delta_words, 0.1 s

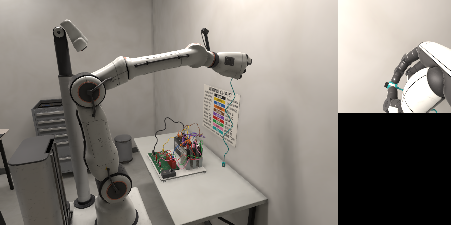R 316 79 1014, 35 29 89, 93 1 -37, 1, tips 28 50 154, 29 80 156, 9 64 89, -15 61 79, -31 60 72. Base. Camera 814, 0 29 96, 100 1 0

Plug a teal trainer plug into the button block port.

R left 1 down 7 near 1 ccw 4 close 1t503517492i501484490m500500500r500500500l501500500 B500500500
